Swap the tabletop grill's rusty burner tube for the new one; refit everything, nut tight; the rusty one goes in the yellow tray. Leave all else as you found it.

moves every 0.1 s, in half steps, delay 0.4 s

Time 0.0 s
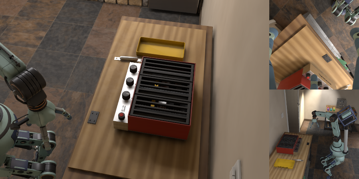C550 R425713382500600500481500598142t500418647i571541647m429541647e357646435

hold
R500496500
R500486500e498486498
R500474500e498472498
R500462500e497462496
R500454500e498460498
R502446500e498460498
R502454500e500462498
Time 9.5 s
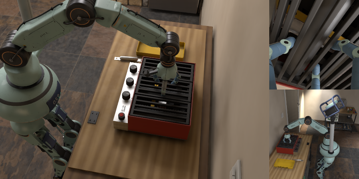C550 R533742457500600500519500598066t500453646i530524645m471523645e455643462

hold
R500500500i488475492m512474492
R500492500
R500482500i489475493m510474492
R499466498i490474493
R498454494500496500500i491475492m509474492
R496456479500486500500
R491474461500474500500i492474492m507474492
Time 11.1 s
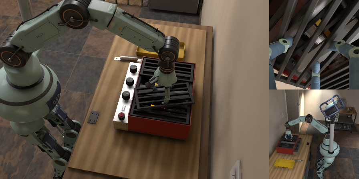C550 R530735441500600501482499598062t500449647i529519645m474519645e451640455

hold
hold
R497492502
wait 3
R501488504
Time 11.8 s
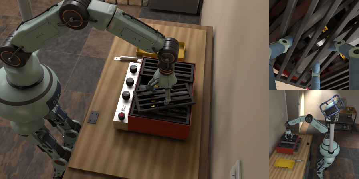C550 R530735440500600500481499598062t500449647i529519645m474519645e451640455

R502482513500502500500
R506482534499508498500
R510488558497514499500
R515492586498520501500
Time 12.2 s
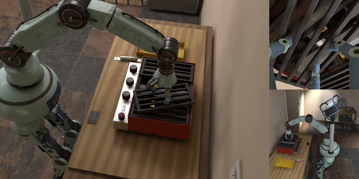C550 R530735440500600500481499598062t500449647i529519645m474519645e451640455

R520494604500524500500
R524494616499528498500
R522492617499528498500
R520492607500526500500
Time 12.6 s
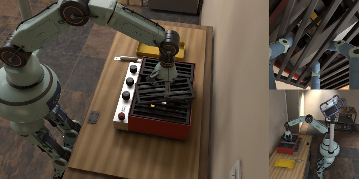C550 R532733450500600500489500599062t500449647i529519645m474519645e451639458

R518494589500522500500
R513494563499514498500
R505492537500508500500
R501492516500504500500
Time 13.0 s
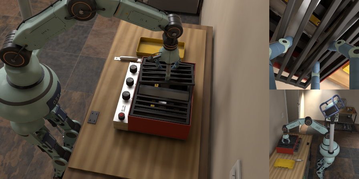C550 R537733477500600500511500599062t500449647i529519645m474519645e455643472

hold
R499494498
hold
hold
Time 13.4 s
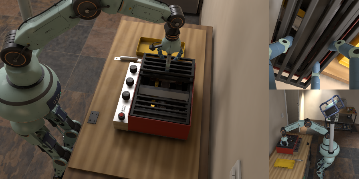C550 R539733487500600500519500598062t500449647i529519645m474519645e456646476

R498496501
R498500501500500500500
R498506501
R499512498t500537490i493476493m505475493
R499514498500500500500
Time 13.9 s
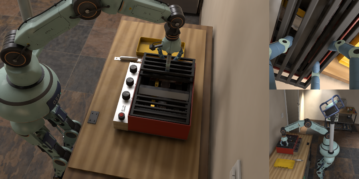C550 R539733487500600500519500598062t500449647i529519645m474519645e456646476

R497512499
R498506501
R500502500
hold
